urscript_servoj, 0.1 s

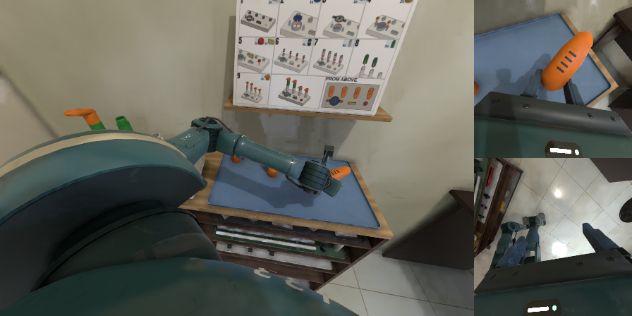R joints 89 92 -67 132 -75 106 -138, 282 -361 257, 0 0 -100, 0 -100 0, 110. L joints 66 42 -86 109 -158 69 79, 558 153 89, 74 0 -68, 0 -100 0, 41. Torso joints 413. Base. Head 49 41. Camera 84 64 529, 49 57 -66, 76 -65 0
servoj([1.5514, 1.6079, -1.1654, 2.3046, -1.3031, 1.8539, -2.4056]) # right
rq_move(0) # right
servoj([1.1437, 0.7279, -1.5059, 1.8947, -2.7588, 1.2117, 1.3794]) # left
rq_move(160) # left
set_torso([0.413])
set_base([0.000, 0.000, 0.0000])
set_head([0.8622, 0.7203])

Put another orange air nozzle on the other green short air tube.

servoj([1.5519, 1.6068, -1.1650, 2.3039, -1.3032, 1.8546, -2.4052]) # right
servoj([1.1420, 0.7645, -1.5058, 1.9990, -2.7295, 1.2542, 1.3668]) # left
rq_move(179) # left
set_head([0.8601, 0.7199])
